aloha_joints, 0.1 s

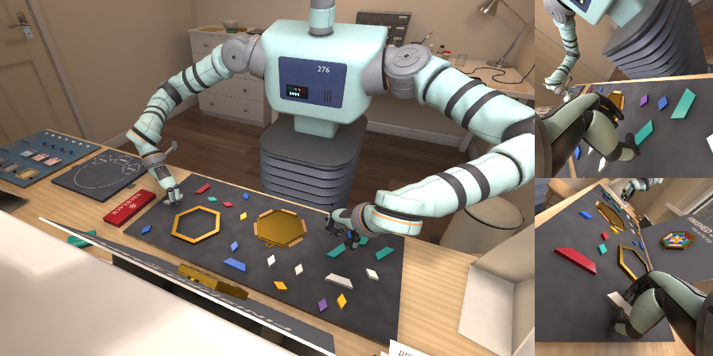R joints 16 63 -16 110 101 -66 -20, 440 -283 8, 2 3 -100, 49 87 3, 6, tips 15 25 90, 15 51 91, 5 37 61. L joints 68 68 -70 103 141 -77 -62, 427 187 56, -2 -3 -100, 49 87 -3, 16, tips 14 -19 91, 14 -59 92, 5 -37 63. Torso joints 171. Base. Camera 891 210 543, -74 -33 -59, -41 91 1
[1.194, 1.192, -1.216, 1.798, 2.461, -1.341, -1.075, 0.20, 0.014, -0.019, 0.091, 0.014, -0.059, 0.092, 0.005, -0.037, 0.063, 0.285, 1.099, -0.276, 1.925, 1.758, -1.149, -0.348, 0.08, 0.015, 0.025, 0.090, 0.015, 0.051, 0.091, 0.005, 0.037, 0.061, 0.171, 0.000, 0.000, 0.000]

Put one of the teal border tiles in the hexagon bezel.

[1.194, 1.192, -1.216, 1.798, 2.461, -1.341, -1.076, 0.19, 0.014, -0.019, 0.091, 0.014, -0.059, 0.092, 0.005, -0.037, 0.063, 0.285, 1.099, -0.276, 1.925, 1.758, -1.149, -0.348, 0.00, 0.015, 0.030, 0.088, 0.016, 0.046, 0.089, 0.005, 0.037, 0.058, 0.171, 0.000, 0.000, 0.000]
